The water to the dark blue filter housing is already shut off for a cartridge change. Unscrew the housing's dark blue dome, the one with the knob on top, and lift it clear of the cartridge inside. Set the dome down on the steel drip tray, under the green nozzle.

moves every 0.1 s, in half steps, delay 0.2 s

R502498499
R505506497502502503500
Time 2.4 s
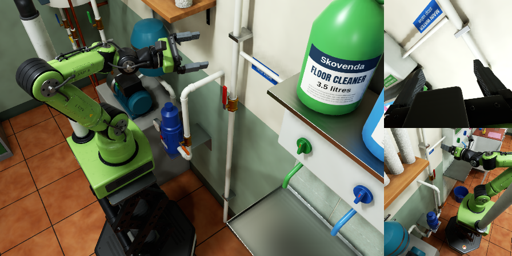C548 R503642467596507528478456587094e401621411

R514518492507506508500
R522532485510510513500
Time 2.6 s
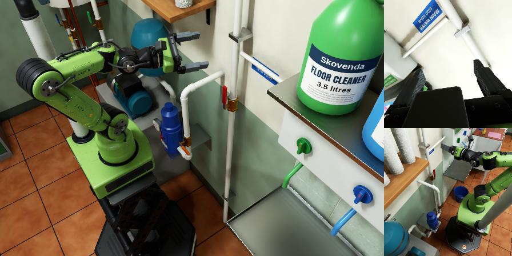C548 R504642466596507528478456587094e401621411

R530544480513514518500
R535554477517518522500
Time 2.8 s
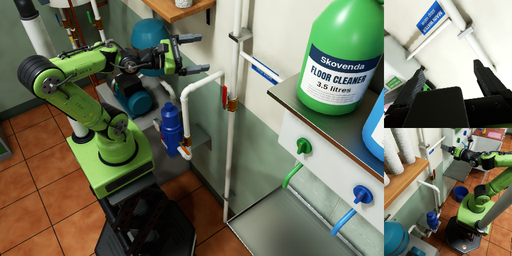C548 R505644466596509526481454587094e402620413

R535562477521520525500
R535568476521520525500
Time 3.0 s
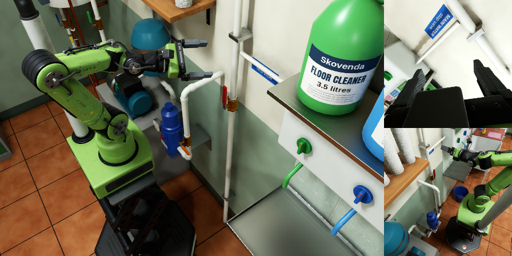C548 R509650463597516521491447584094e404618416

R531568473520520523500
R526570473520522523500
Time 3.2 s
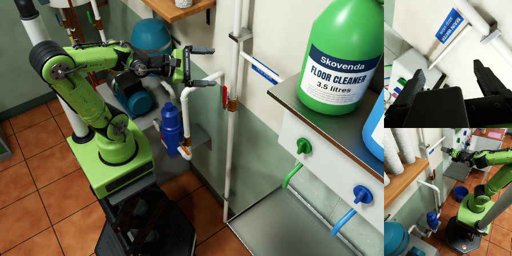C548 R513658461596524515503440580094e408616421

R525570474520522523500
R521570476520522523500
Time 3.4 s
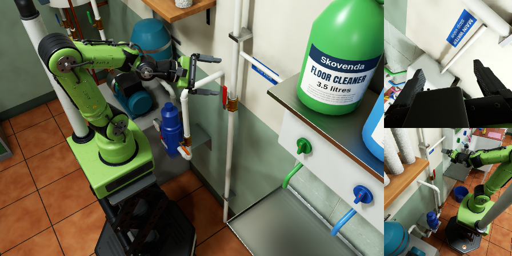C548 R515663459595529511511436576094e412614426

R518570478522522522500
R511570480522522522500
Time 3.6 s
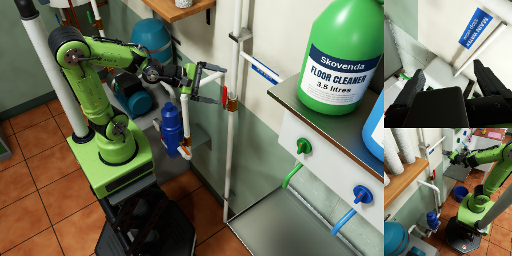C548 R519673456592538504526430567094e417613432

R506570483521522520500
R500568488519524521500
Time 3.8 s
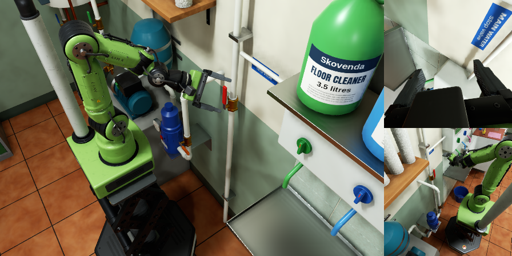C548 R521681453589546500537428558094e422612438

R496566493519524521500
R490562499521524520500
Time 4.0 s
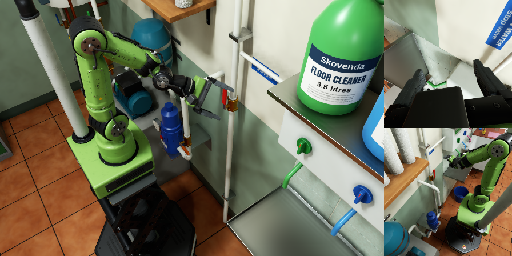C548 R521689452585553496547427549094e427612443

R483558503521524520500
R475554509521526520500
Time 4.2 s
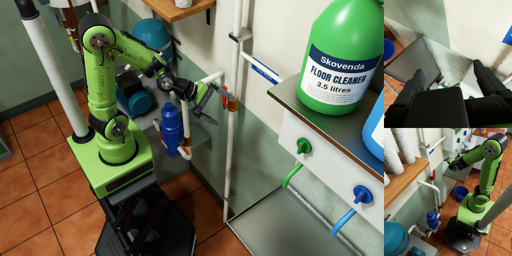C548 R521697452580560493557428538094e432613447

R468552516518526520500
R462548522518526520500
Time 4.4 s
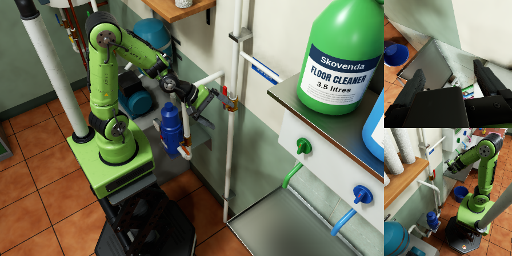C548 R519703452574566491566430526094e435613451

R456542528518526520500
R449538531517528518500
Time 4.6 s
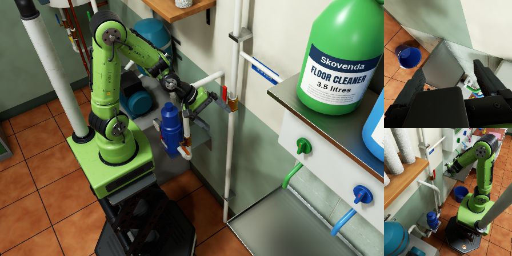C548 R516708454570571489571432517094e437614454

R441534534517528518500
R436530537516528516500
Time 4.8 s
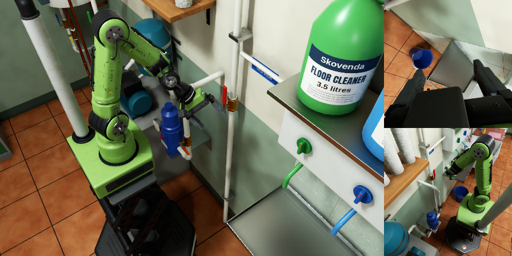C548 R510714458562578487578438502094e438615457

R432528539516530516500
R429526541516530516500
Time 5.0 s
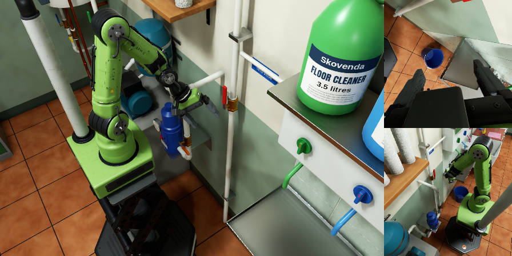C548 R505717461557581486581442493094e438615460

R426524544516530516500
R423522546517532513500
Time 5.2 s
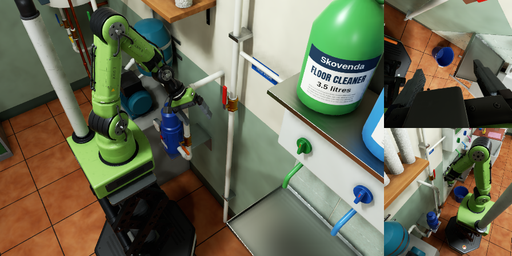C548 R496721467549586484583449477094e437616462

R422520549517532513500
R426522552515532514500
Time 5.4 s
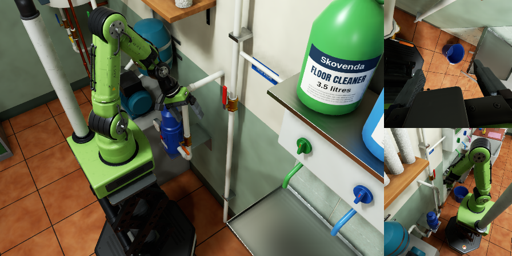C548 R488724472542589485582455464094e435616463

R429522552515532514500
R433524557515532514500
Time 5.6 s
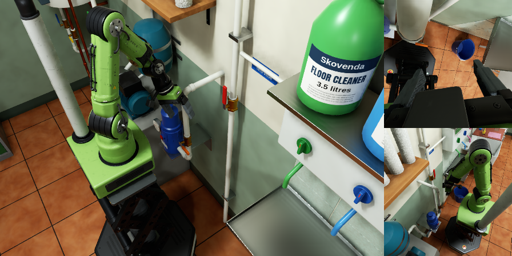C548 R479726478536592485579462452094e434616465

R439524562514534513500
R448528566514534513500
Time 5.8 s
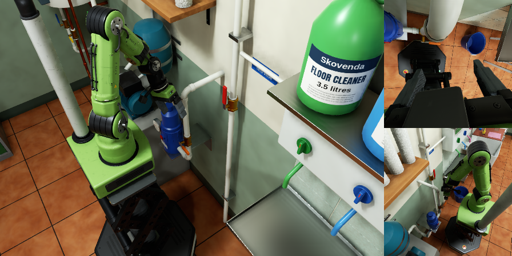C548 R471729484529595486574468440094e433617468

R457530570514534513481e502524552
R469534575511534512500e507530556
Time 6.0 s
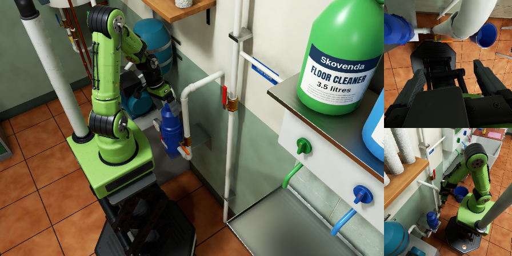C548 R465732492523596487566475430094e433618472

R479536581511534512500e517536557
R491540581513534511500
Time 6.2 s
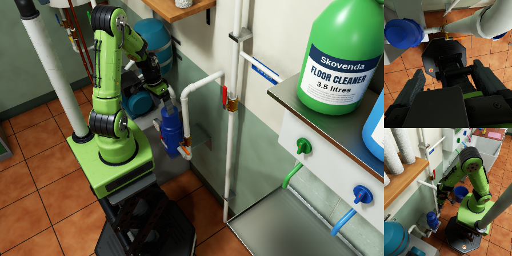C548 R461735500518598489557481420094e433621477

R501540582514534508500
R508542578512534509500
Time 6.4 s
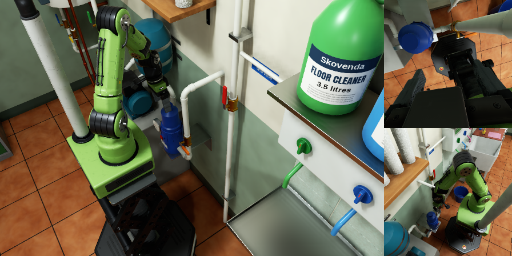C548 R459739507513599490550485415094e434625484

R513540571512532509500
R516536556511528507500
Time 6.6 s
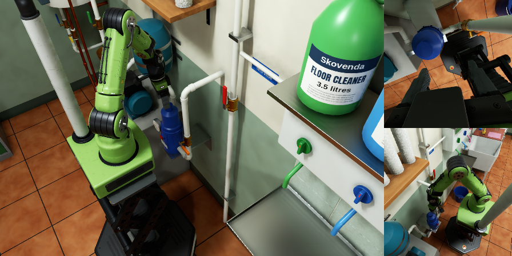C548 R459745518508599494536491407075e437630490

R514532540508524507500
R510524526505520504500
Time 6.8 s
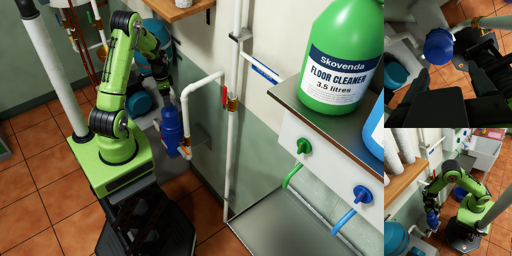C548 R460749524505600496527495404075e441635495

R506516515504514502500
R504508507504508502500
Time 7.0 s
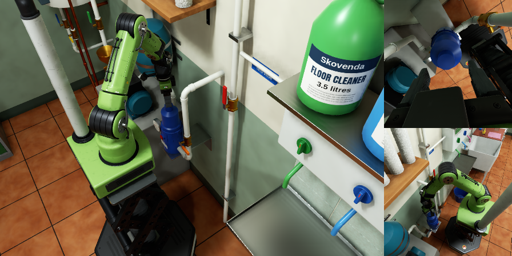C548 R462753530501600498516498401075e444639498

hold
hold
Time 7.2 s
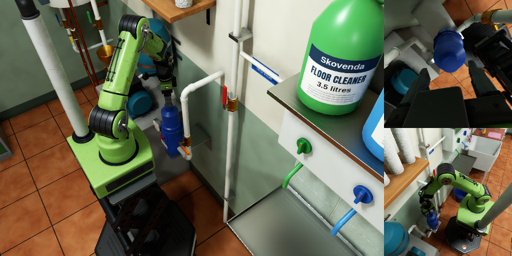C548 R462755531500600499512499401075e446641500

hold
hold
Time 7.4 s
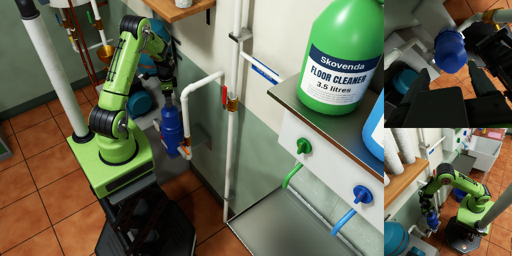C548 R463755532500600500511500401075e446642500

hold
R499494494
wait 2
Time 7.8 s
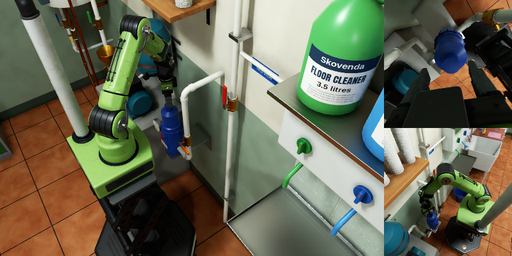C548 R463755532500600500511500401075e446642500

R499498498
hold
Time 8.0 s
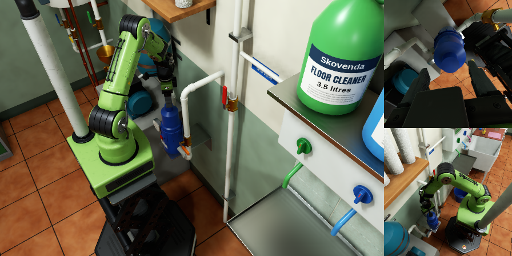C548 R462755531500600500511500401075e446641499

R499498498500508500500
R499498498500536500500
R501498497502564499500
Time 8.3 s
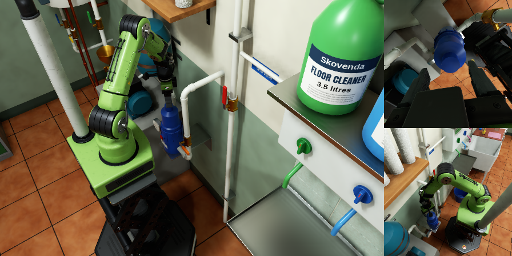C548 R462755531500600500511500401075e446641499

R500498496502588499500
R498496497500602500500
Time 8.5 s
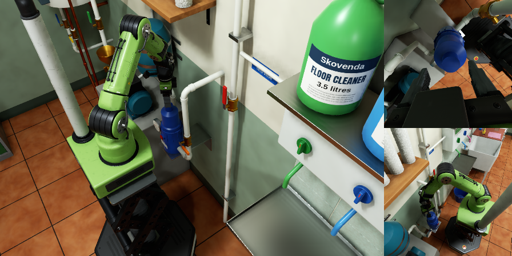C548 R462755531500600500492500400075e447641499

R501496497500606500500
R499498498500606500500
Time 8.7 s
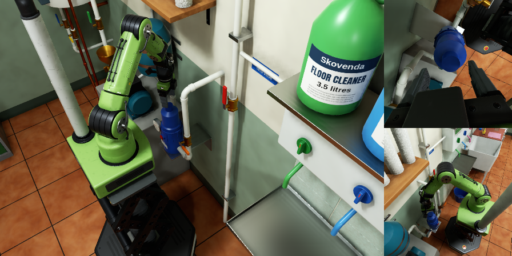C548 R462755531500600500458500409075e448641499

R501498497500606500500
R500504496500600500486
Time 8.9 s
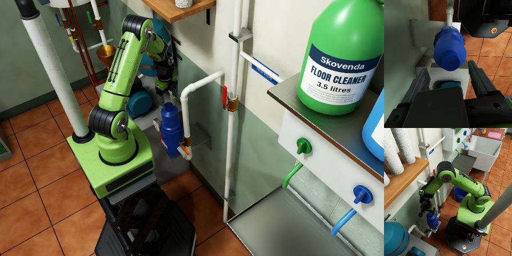C548 R462755531500600500425500433075e449641498

R495528491500574500500
R494550490500546500472
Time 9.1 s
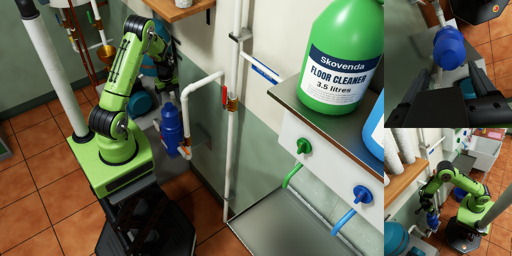C548 R463755531500600500405500468075e450641498

R496550493502530499500
R498538497502520499500
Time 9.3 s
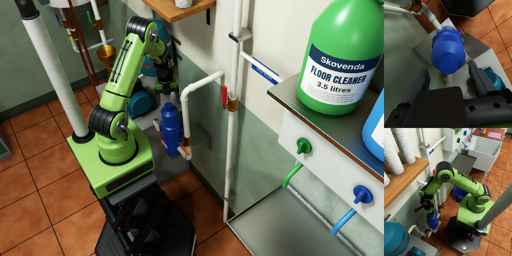C548 R462759530500600499400500492075e452643498

R500518496
R501502497500502500500
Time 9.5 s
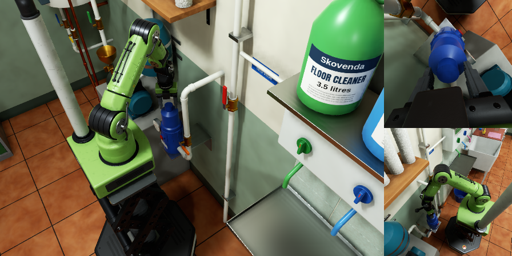C548 R462764530500600500400500500059e453647501

hold
R499498498500500500460
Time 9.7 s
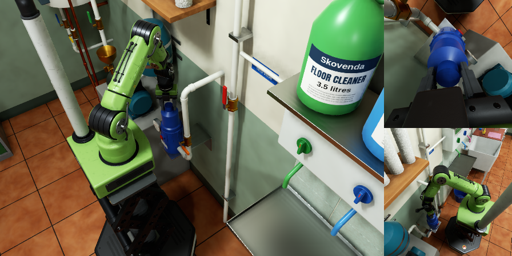C548 R462766530500600500400500504047e454649502

R499498498502500499460
R499496498502500499460
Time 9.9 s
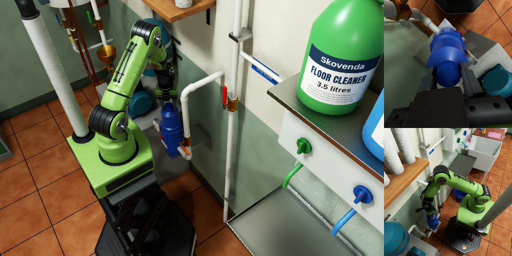C548 R462766530500600500400500504047e454649502

R498496497500500500460
R498496497500496500500
